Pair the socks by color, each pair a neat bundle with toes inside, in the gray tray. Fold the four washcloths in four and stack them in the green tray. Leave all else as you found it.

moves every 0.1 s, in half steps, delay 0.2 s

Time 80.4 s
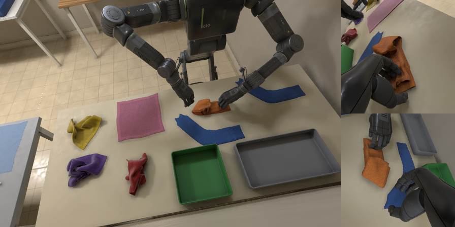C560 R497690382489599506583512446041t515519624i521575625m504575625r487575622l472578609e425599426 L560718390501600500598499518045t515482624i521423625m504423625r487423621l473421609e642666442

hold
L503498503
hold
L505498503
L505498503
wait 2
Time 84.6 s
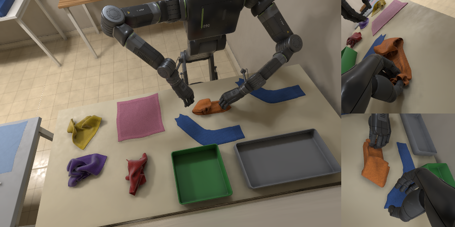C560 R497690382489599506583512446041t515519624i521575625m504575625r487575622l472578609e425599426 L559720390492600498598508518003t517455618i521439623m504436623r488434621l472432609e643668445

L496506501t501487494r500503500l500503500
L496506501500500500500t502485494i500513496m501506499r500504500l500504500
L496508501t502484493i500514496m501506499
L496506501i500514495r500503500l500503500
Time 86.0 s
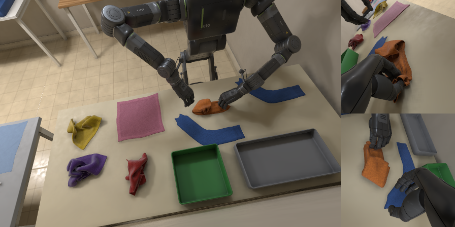C560 R497690382489599506583512446041t515519624i521575625m504575625r487575622l472578609e425599426 L557720390490599497598510518000t517456621i520441625m504443624r487446622l472444609e642669444

hold
Lm500508497
Ll500501500
hold
Li500519493
hold
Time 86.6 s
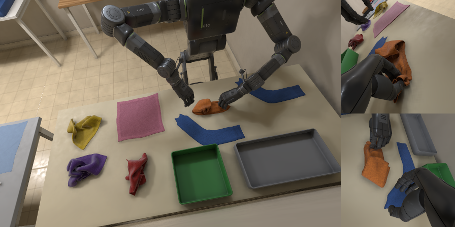C560 R497689382489599506583512446041t515519624i521575625m504575625r487575622l472578609e425599426 L557720390490599498598511518000t517456621i520441626m504443624r487448622l472446609e642669444

R504498501502502500500 Lt502478489m501508497
R510498506505506495500 Lm501508497r500501500
R515498511510510489500 Li498519492
R522496515515514486500 Lt501477489l500501500
R529494517520520481500
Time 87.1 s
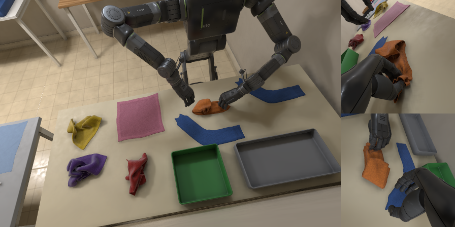C560 R499689383492599508582512444041t515519624i521575625m504575625r487575622l472578609e425599426 L557719389490599498598511518000t518456621i522441626m504444625r487448622l472446609e642669444

R536490522525526475500 Lm501509497
R539488525530530472500e487528505 Li500520492
R545480524535534467500e483530508 Lt502477488r500501500
R547476523540540463500e485532508 Lm500509496
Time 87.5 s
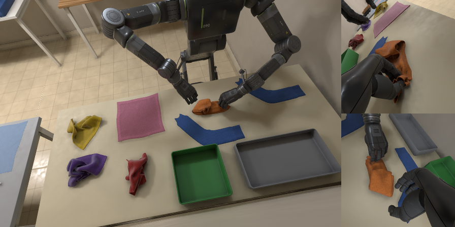C560 R505688387508597523574509434041t515519624i521575625m504575625r487575622l472578609e424602426 L557719389490599497598511518000t517455622i520441626m504444625r487448622l472447609e642669444

R548468521546544462500e482536511 Ll501501500
R548460517551546458500
R544452512557550455500
R538446503563554454500
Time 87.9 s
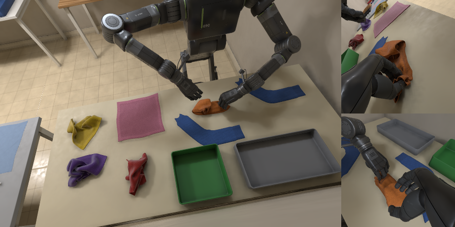C560 R516682393540581543557515419041t515519624i521575625m504575625r487575622l472578609e421608428 L556719389490599497598511518000t519455622i523441626m504444625r487449622l472447609e642669444

R529440493568556452500
R520436483572556451500e478542528 Le500502500
R507434471576558448500
R495434462580560447500
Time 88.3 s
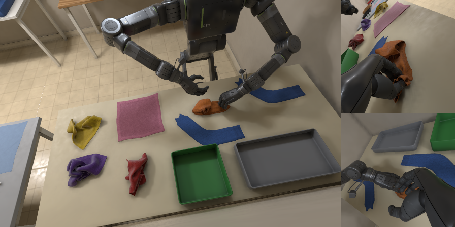C560 R524670393578540547533538414041t515519624i521575625m504575625r487575622l472578609e417615431 L556719389490599497598511518000t519455622i523441626m504444625r487449622l473448609e642669444

R480436453581560445500
R464442447585558444500
R449450443586556441500
R436458440586556441500
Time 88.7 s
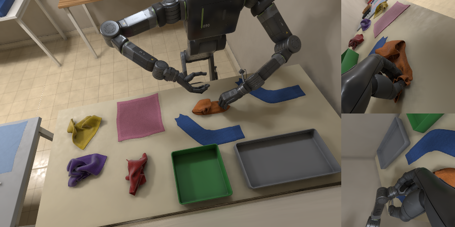C560 R522655383598487517521573435041t515519624i521575625m504575625r487575622l472578609e413622438 L556719389490599497598511518000t519455622i523441626m504444625r487449622l473448609e642669444

R425468440588554439500
R416478445588552439500
R409486450585550438500
R404494456583550436500
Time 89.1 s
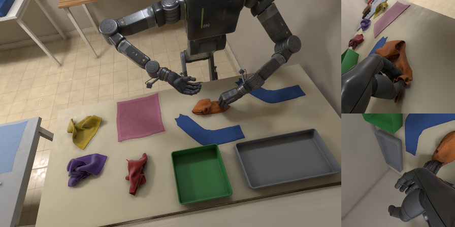C560 R508646369581455462538589475041t515519624i521575625m504575625r487575622l472578609e409625447 L556719389490599497598511518000t519455622i523441626m504444625r487449622l473448609e642669444

R404502462581550437500
R403514466583552436500
R406526470586554433500
R409540473590558432500
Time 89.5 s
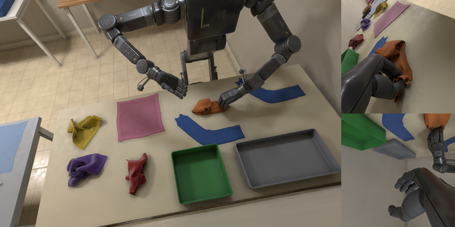C560 R487647358539465415572570504041t515519624i521575625m504575625r487575622l472578609e406624457 L556719389490599497598511518000t519455622i523441626m504444625r487449622l473448609e642669444

R417548480592560432500e496492516
R431554495587560437500e498494507
R446554507582558440500e499496502
R457550517577556446500e500498500
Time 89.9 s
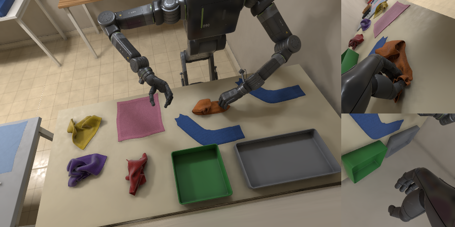C560 R467657353495518402597526500041t515519624i521575625m504575625r487575622l472578609e404623462 L556719389490599497598511518000t519455622i523441626m504444625r487449622l473448609e642669444

R469544526571552447500e500500498
R482538533567550453500e500500498
R488532536564548457500e500500498
R495524536558544461500e499500496
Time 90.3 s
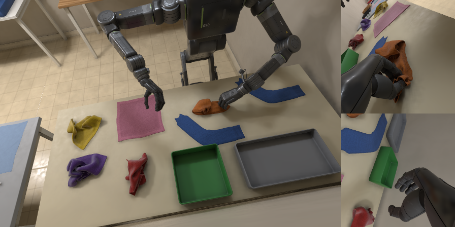C560 R458670358480569431595497469041t515519624i521575625m504575625r487575622l472578609e404622462 L556719389490599497598511518000t519455622i523441626m504444625r487449622l473448609e642669444

R499520537553540464500e500500498
R503514536546536470500e500500498
R506510532541530475500e499500496
R507506527536526479500e501502496
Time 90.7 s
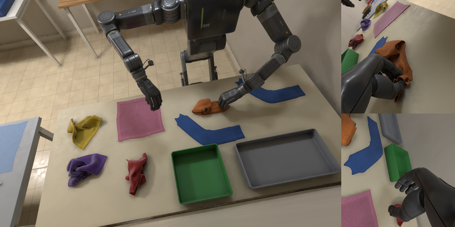C560 R457676368487594469579491439041t515519624i521575625m504575625r487575622l472578609e404622462 L556719389490599497598511518000t519455622i523441626m504444625r487449622l473448609e642669444

R506504523529520485500e500502498
R505502519522516488500e500500498
R505500513517512492500e500500498
R504500507511506495500e500500498
